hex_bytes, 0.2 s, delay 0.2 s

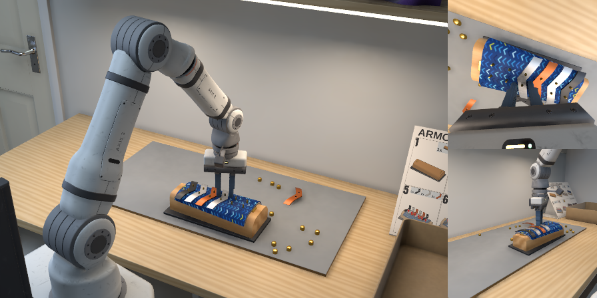R 13 807 1256, 0 100 0, -100 0 9, 23. Camera 896, 1 47 88, 100 -1 0

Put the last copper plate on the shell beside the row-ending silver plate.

7DC7BC74F7E97F2855BF5
